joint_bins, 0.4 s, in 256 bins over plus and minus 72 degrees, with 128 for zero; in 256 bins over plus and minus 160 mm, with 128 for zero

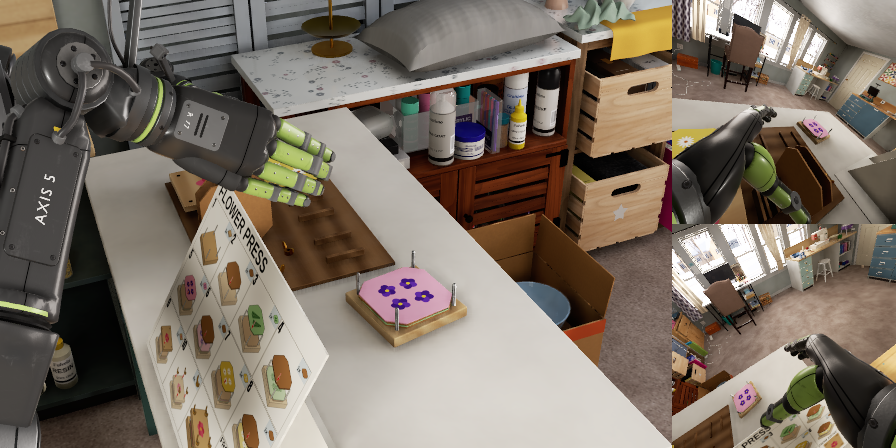R joints 80 71 -29 129 84 -90 108, 411 -239 479, 38 68 -63, 82 -56 -11, 96, tips 15 -12 123, 21 106 124, 4 106 125, -13 107 122, -28 104 102. L joints -24 56 26 92 128 -60 -11, 389 397 161, 9 -88 -46, -99 -5 -9, 96, tips 15 33 110, 21 -126 110, 4 -127 112, -13 -127 108, -30 -122 87. Torso joints 449. Base. Camera 357 -999 870, 13 83 -54, 98 -17 -4

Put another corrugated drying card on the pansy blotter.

128 128 128 128 128 128 128 255 128 128 128 128 128 128 128 128 128 128 128 128 128 128 128 126 114 130 119 136 123 129 255 128 128 128 128 128 128 128 128 128 128 128 128 128 128 128 128 128 128 128
